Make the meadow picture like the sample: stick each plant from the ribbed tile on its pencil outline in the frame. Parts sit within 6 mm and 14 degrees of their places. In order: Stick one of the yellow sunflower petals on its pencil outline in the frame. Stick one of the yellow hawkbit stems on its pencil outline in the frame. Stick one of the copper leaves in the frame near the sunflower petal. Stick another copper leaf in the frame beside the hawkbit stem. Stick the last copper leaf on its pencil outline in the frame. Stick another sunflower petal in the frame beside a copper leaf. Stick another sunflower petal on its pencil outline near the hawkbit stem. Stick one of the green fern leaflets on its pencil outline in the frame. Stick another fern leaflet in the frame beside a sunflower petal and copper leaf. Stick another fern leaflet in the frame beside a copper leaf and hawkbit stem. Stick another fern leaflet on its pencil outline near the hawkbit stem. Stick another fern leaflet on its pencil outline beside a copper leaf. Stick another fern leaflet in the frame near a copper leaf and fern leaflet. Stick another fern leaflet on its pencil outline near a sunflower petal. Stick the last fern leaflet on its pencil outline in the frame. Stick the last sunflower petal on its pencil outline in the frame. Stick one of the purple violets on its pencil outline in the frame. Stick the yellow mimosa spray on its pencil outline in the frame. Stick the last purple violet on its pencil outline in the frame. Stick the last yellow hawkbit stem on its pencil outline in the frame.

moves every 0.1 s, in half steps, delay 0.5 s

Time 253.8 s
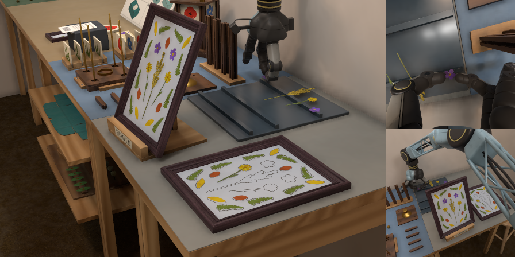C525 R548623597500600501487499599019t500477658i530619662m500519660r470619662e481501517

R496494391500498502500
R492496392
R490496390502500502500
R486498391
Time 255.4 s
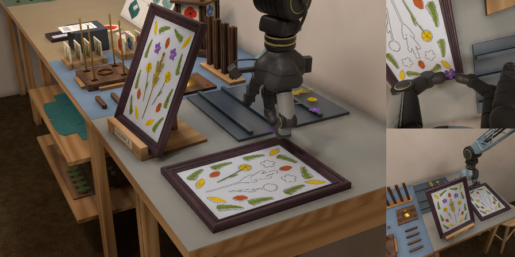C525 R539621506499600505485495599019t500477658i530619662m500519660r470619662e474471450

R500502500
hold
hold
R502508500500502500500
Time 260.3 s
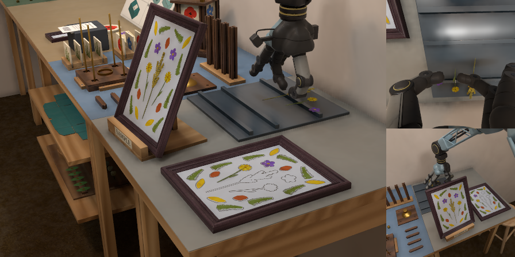C525 R556618561498600502464498593026t500474658i530622659m500524660r470624657e485492490

R504514509
R502506500
hold
hold
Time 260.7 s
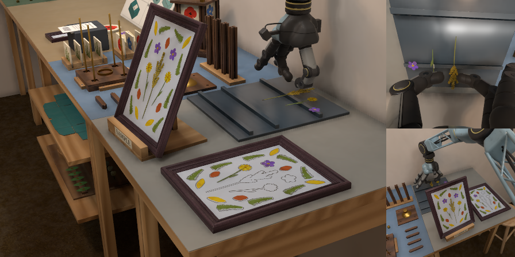C525 R562622578499600500460499592026t500474658i530622659m500524660r470624657e486504505

hold
R500510498
R500520500
R500520500
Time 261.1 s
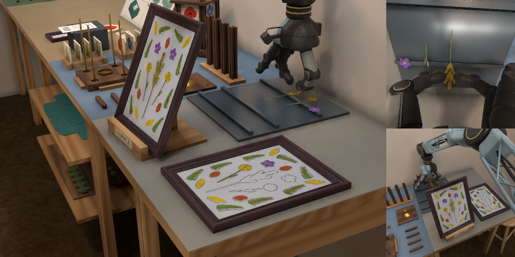C525 R562624579500600500460499592026t500474658i530622659m500524660r470624657e486506507

R500514500e503512495
hold
hold
hold
hold
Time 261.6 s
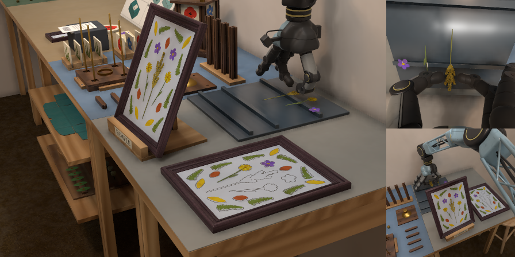C525 R562626579500600501460499592026t500474658i530622659m500524660r470624657e486508507

Rt500502500i500502498m500498500
Rt500505500m500495500
Rm500495500
Rt500504500i500503497m500495500
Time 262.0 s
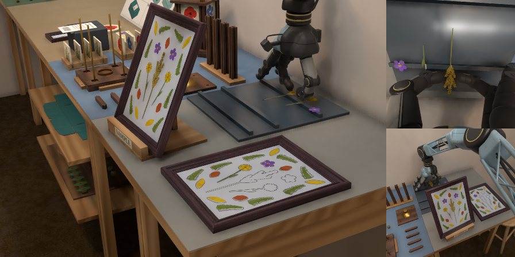C525 R562628579500600501460499592026t500474658i530622659m500524660r470624657e486509507

Rt500499500m500495500
Rt500499499m500498499r500500501
Ri500502498r500498502
Rt500501499i500501499r500495504
Ri500501499r500495505
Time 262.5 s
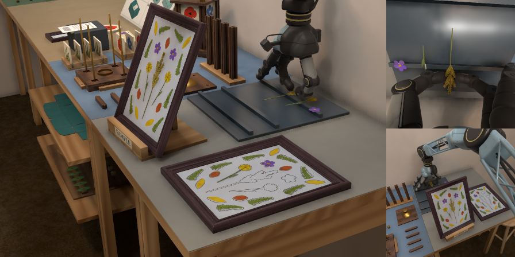C525 R562628579500600501460499592018t500478658i530621660m500519660r470624657e486509507

R500494500m500498499r500496503
R500490500i500502498r500497502
R497484496i500502498
R494480489t500502499
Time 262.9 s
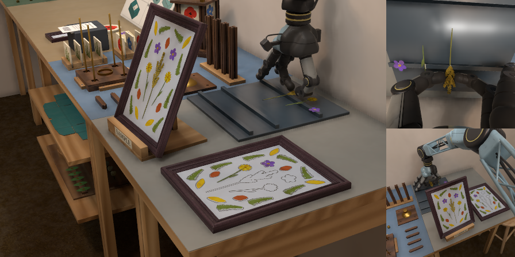C525 R562628579500600501460499592018t500477658i530620661m500518660r470623658e486509507

R488476470
R480474449502500500500
R472474426502500502500
R465478409502500502500
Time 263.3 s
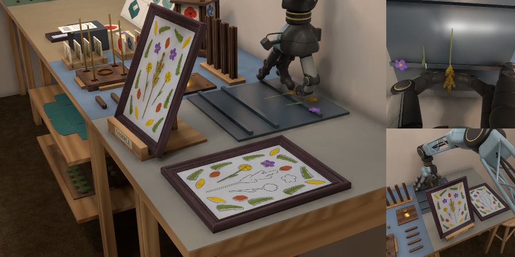C525 R562626579500600501460499592018t500477658i530618663m500518660r470618662e486508506

R462484403502498502500
R460488402503498504500e487448409
R460492402503500504500
R462494401503500504500
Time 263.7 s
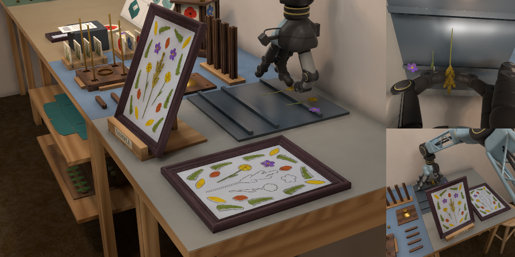C525 R559621571500600501460499592018t500477658i530616664m500518660r470617662e486496496

R462494401503500504500
R462498401503500504500
R461500399503500504500
R462500401503500504500e475476417
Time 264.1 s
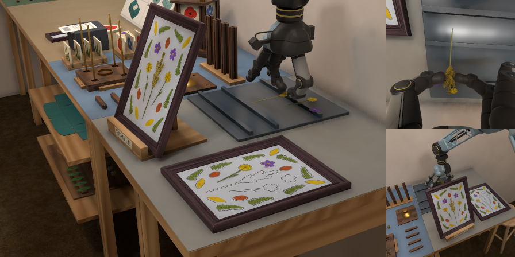C525 R551618550500600503459497591018t500477658i530616664m500518660r470618662e483483477

R462500403503500504500
R462506401503500504500
R462508401502500502500
R462510403502500502500
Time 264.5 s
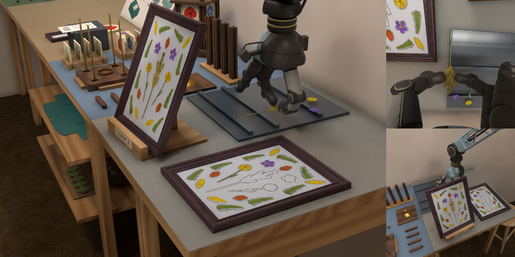C525 R543617528498600505459494591018t500477658i530616664m500518660r470618662e478475460

R463516407502500502500
R466522413502498502500
R471528432
R482530455500500502500
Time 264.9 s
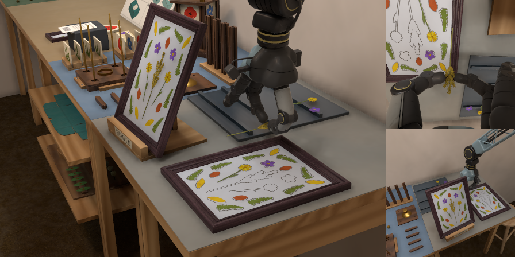C525 R534618507497600508459492591018t500477658i530616664m500518660r470618662e472470444

R492526477
R498518490
hold
hold
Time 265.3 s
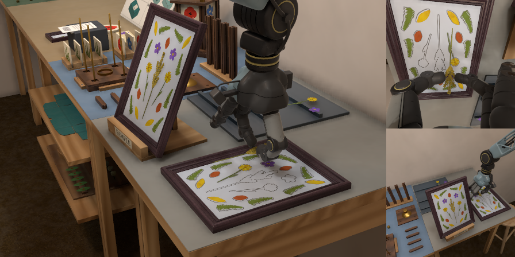C525 R527622487497599510458490590018t500477658i530616664m500518660r470618662e467469431

hold
hold
R500508502
R500518502
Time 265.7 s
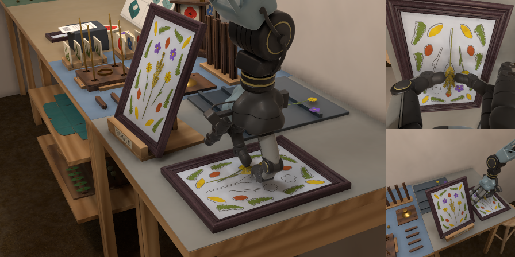C525 R525627482496599510458489590018t500477658i530616664m500518660r470618662e467471429

R500518502
R500510502
R500504500
hold
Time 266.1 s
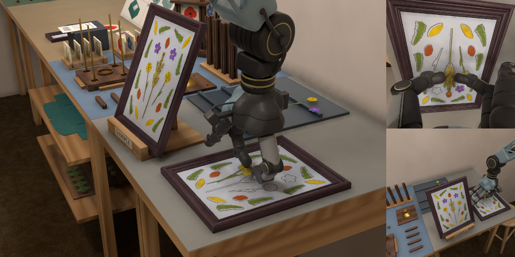C525 R525627482496599509458490590018t500477658i530616664m500518660r470618662e468472430

hold
hold
Rt500501500i500502498m500499500
Rt500499500i500501500m500499500
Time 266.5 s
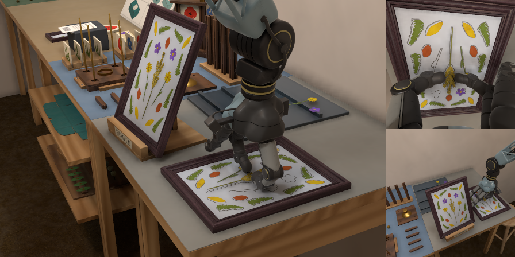C525 R525630483496599509459490590018t500477658i530616664m500518660r470618662e469474430

Rm500501500
Ri500501499
R500498500t500497500i500503498m500504500r500502499
R500496500t500497500i500506496m500505500r500504497
Rt500498500i500506495r500505496
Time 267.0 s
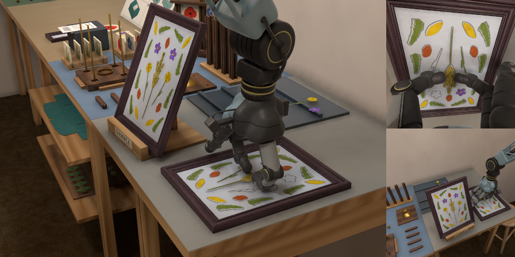C525 R525630482496599509459490590018t500477658i530615665m500518660r470618662e469474430

Ri500505496
Rr500503497
Ri500503497m500501500
R498500502
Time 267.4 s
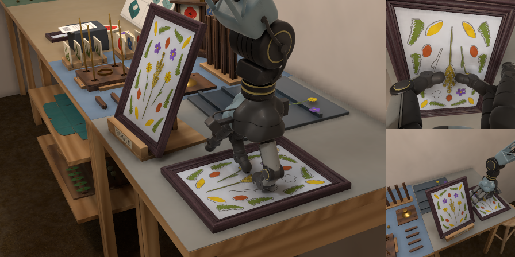C525 R525630482496599509458490590024t500474658i530619662m500521660r470620661e469473430

R493498505r500501499
R488498510e498496498
R484498513e498496500
R484498513e499494506
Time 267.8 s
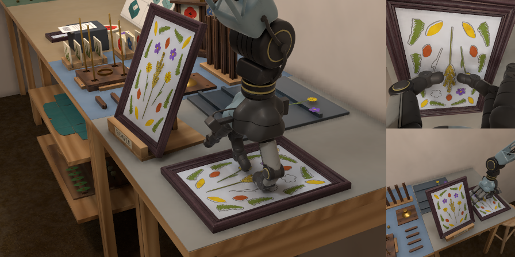C525 R525630482496599509458490590027t500474658i530624658m500524660r470623658e469473430

R484500513e500492510
R486500513
R493506507
R496510503
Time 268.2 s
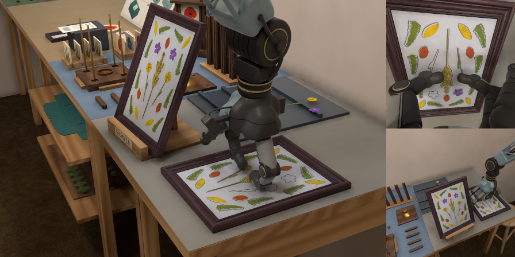C525 R523630484496599509459490590027t500473658i530625657m500524660r470624657e469472430

hold
R498506500
hold
hold
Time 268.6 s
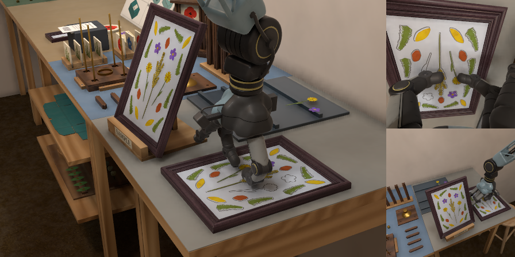C525 R520630487496599509458490590027t500473658i530625657m500524660r470624657e469471433

R500496502
R503484508
R516472523500498500500
R532466541500496500500
R548466560498494500500
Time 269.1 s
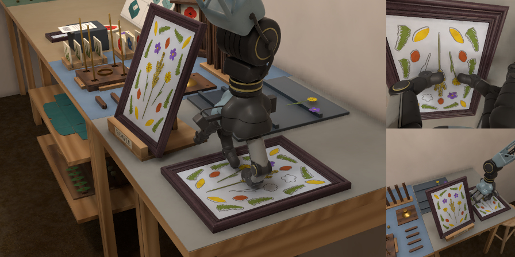C525 R520630487496600509459490590027t500474657i530625657m500524660r470624657e469471433

R558470575498494498500
R564476586496492499500
R564482586496490499500
R564488586497490496500
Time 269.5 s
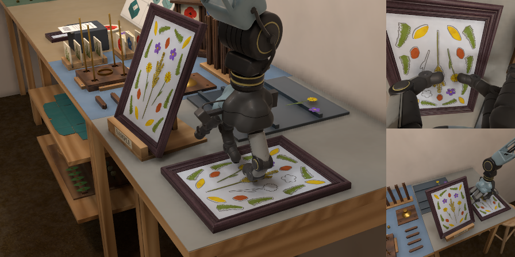C525 R523626490496599509457490590027t500473658i530625657m500524660r470624657e469470435

R564490586497492496500e532536563
R566490585495492497500e532542565
R566494585495490497500
R564498586497490494500
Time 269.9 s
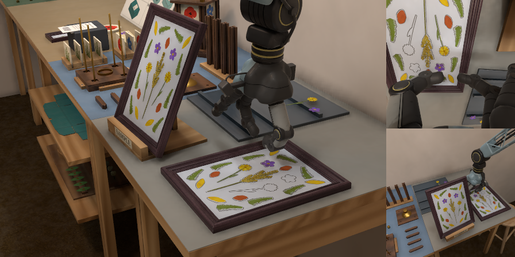C525 R535620507496600507452492588027t500473658i530625657m500524660r470624657e475474448

R564502586497492494500
R562508584497494496500
R559514577497494496500
R548520560497494496500
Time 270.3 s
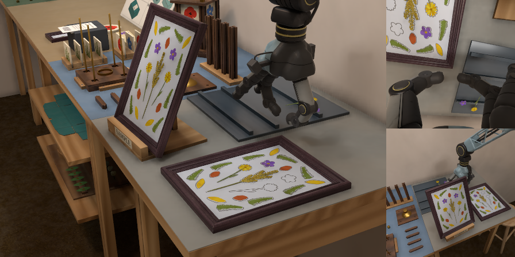C525 R550618525496600504447495584027t500473658i530625657m500524660r470624657e482483462

R532524543
R518522523
R507516507
R500508502
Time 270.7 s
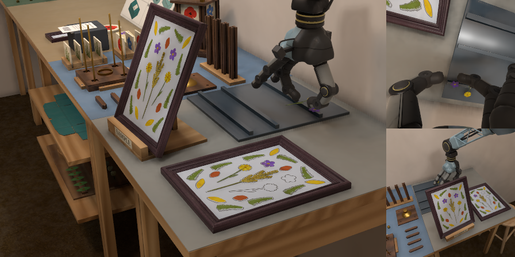C525 R563619544498600501442498581027t500474658i530625657m500524660r470624657e487496480

hold
hold
hold
R502512498
